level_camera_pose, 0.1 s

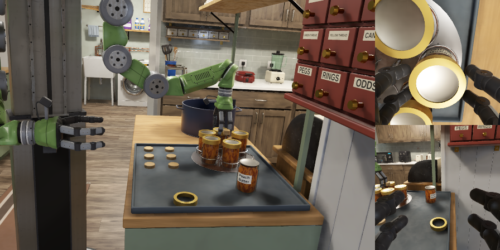R -214 249 782, 96 0 27, 27 0 -96, 81, tips 18 -48 146, 18 48 146, -18 48 146, -18 -49 147. L 171 371 1306, 0 100 0, -15 0 99, 67, tips 19 42 146, 18 -41 147, -18 -42 147, -18 41 147. Base. Camera 485, 2 27 96, 100 -7 0
R447562446596500527527500404081t500500500i500500500m500500500r500500500 L543593577500600500485500599067t500500500i500500500m500500500r500500500 B500500500

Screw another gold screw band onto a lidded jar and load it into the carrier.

Ri500501500m500501500 L543593577500600500485500599073t499502500i500497500m500498500r500503500
